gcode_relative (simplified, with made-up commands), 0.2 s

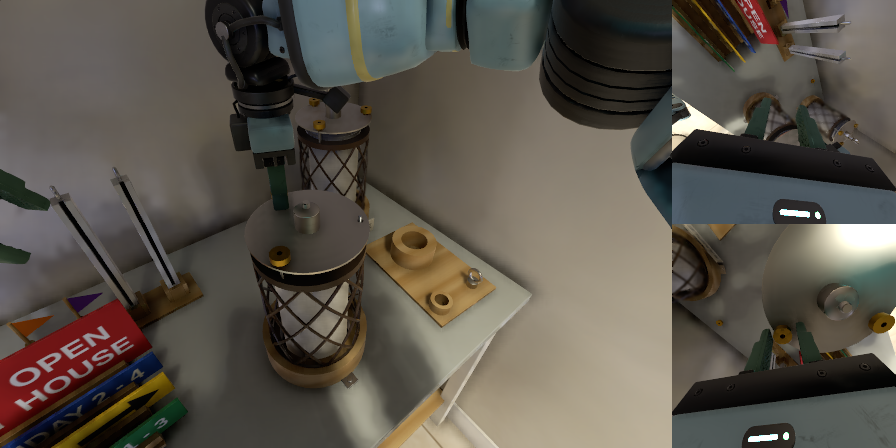R 569 -21 1084, -1 -1 -100, -100 -2 1, 34. L 434 196 1177, 49 -7 -87, 84 -25 49, 36. Base. Head -12 41. Camera 179 -18 1356, 74 -16 -66, -21 -98 0

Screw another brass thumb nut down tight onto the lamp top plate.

T1 G91 G1 X0.5 Y-0.2 Z-0.1 A0.3 B0.1 C19.5 S33.5
